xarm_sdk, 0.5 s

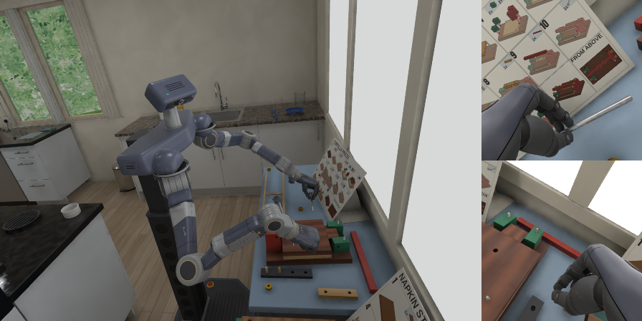R 533 -254 165, -3 26 -96, 99 12 1, 0, tips 15 39 125, 17 51 126, 6 43 73, -10 40 64, -21 40 58. L 592 211 60, 10 1 -99, -99 -6 -10, 3, tips 15 -36 125, 24 -53 126, 6 -54 125, -10 -43 56, -22 -42 51. Base. Camera 496 -999 887, -18 88 -43, 98 14 -13
right.set_servo_cartesian([533.2, -253.9, 165.2, 179.7, -15.3, 97.0])
right.set_gripper_position(0)
right.move_thumb(14.6, 39.2, 124.5)
right.move_index(16.6, 51.3, 125.6)
right.move_middle(5.9, 43.4, 72.7)
right.move_ring(-9.7, 40.0, 64.1)
right.move_little(-21.2, 39.7, 57.6)
left.set_servo_cartesian([591.9, 211.0, 60.0, -174.1, 0.3, -86.7])
left.set_gripper_position(23)
left.move_thumb(15.1, -35.7, 125.0)
left.move_index(24.4, -52.6, 125.9)
left.move_middle(6.0, -54.1, 125.0)
left.move_ring(-10.3, -43.1, 55.9)
left.move_little(-22.0, -41.7, 50.9)
base.move(0.0, 0.0, 0.0)

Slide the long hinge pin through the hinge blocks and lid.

right.set_servo_cartesian([533.3, -246.5, 167.0, 179.7, -15.0, 97.1])
right.set_gripper_position(3)
right.move_thumb(14.9, 41.5, 124.0)
right.move_index(16.6, 49.5, 125.2)
right.move_middle(5.9, 43.4, 72.6)
right.move_ring(-9.7, 40.0, 64.0)
right.move_little(-21.0, 39.8, 57.5)
left.set_servo_cartesian([592.0, 218.0, 58.5, -174.1, 0.1, -86.6])
left.set_gripper_position(0)
left.move_thumb(18.4, -52.5, 119.6)
left.move_index(21.9, -43.8, 122.5)
left.move_middle(5.3, -48.1, 121.9)
left.move_ring(-10.6, -42.7, 55.4)
left.move_little(-21.6, -41.7, 50.8)
base.move(-1.0, -29.5, -0.3)
